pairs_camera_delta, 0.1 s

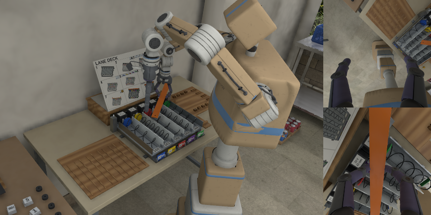R 7 -74 1861, -9 83 55, 98 18 -12, 29, tips 0 -23 145, 0 23 146. L -52 -37 1158, -9 83 55, 3 -55 84, 126, tips 0 75 146, 0 -74 147. Base. Camera 1105, 9 -83 -55

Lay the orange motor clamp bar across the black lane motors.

R: position x=-35 y=+4 z=-13 rotation rx=-1.0 ry=+8.7 rz=+5.7 grip=-15 thumb thumb_x=+0 thumb_y=+30 thumb_z=-15 index index_x=+0 index_y=-43 index_z=-25 | L: position x=+0 y=+0 z=+0 | base forward=+0 left=+0 turn_left=+0.0
